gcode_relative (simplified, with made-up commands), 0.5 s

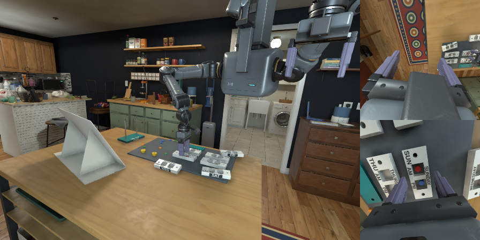R 423 -140 46, -2 8 -100, 96 29 0, 64. L 542 374 470, 0 0 -100, 0 -100 0, 94. Base. Camera 1086 425 432, -72 -66 -23, -68 73 5

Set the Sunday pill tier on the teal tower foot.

T1 G91 G1 X-1.9 Y3.8 Z-10.2 A-3.6 B-1.4 C0.1 S64.0
